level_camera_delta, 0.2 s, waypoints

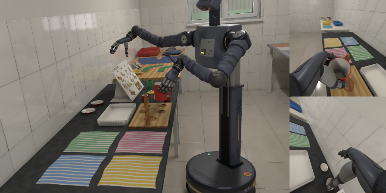R -206 305 1993, -28 94 -18, -79 -34 -50, 96, tips 15 -12 123, 21 106 124, 4 106 125, -13 107 122, -28 104 102. L 60 472 1630, -64 76 9, 15 0 99, 73, tips 16 -4 125, 21 -91 125, 4 -92 126, -13 -88 122, -28 -89 109. Base. Camera 706, -3 31 95, 100 8 0

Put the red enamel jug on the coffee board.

R500500500t500500500i500500500r500500500l500500500 L459553523501494500485t502473498i499516500m499507500r500502500
